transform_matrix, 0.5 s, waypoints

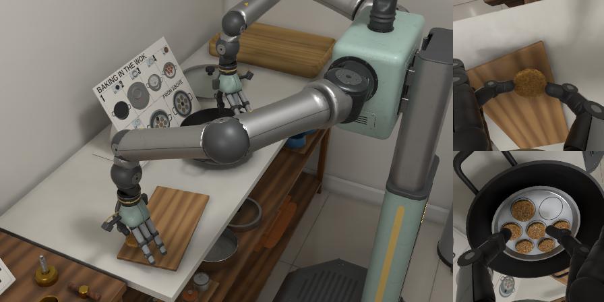R 504 -13 124, -7 9 -99, -89 45 10, 50, tips 0 -35 145, 23 102 129, 0 33 147, -23 102 129. L 500 559 41, 0 -1 -100, 97 -25 0, 40, tips 0 31 129, 23 -93 137, 0 -26 131, -23 -88 140. Base. Camera -202 1440 1150, 35 -72 -59, -89 -45 1
right matrix: -0.458 -0.886 -0.066 0.504 -0.888 0.452 0.088 -0.013 -0.048 0.099 -0.994 0.124; gripper: 0.050; thumb: 0.000 -0.035 0.145; index: 0.023 0.102 0.129; middle: 0.000 0.033 0.147; ring: -0.023 0.102 0.129
left matrix: 0.247 0.969 -0.002 0.500 0.969 -0.247 -0.007 0.559 -0.007 -0.001 -1.000 0.041; gripper: 0.040; thumb: 0.000 0.031 0.129; index: 0.023 -0.093 0.137; middle: 0.000 -0.026 0.131; ring: -0.023 -0.088 0.140
base: 0.000 0.000 0.000

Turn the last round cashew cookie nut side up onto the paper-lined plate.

right matrix: -0.516 -0.832 -0.206 0.500 -0.735 0.306 0.604 0.037 -0.439 0.463 -0.770 0.168; gripper: 0.051; middle: 0.000 0.034 0.147
left matrix: 0.314 0.940 0.133 0.490 0.903 -0.252 -0.347 0.475 -0.293 0.229 -0.928 0.106; gripper: 0.025; thumb: 0.000 0.026 0.127; index: 0.023 -0.089 0.140; middle: 0.000 -0.018 0.129; ring: -0.023 -0.089 0.139
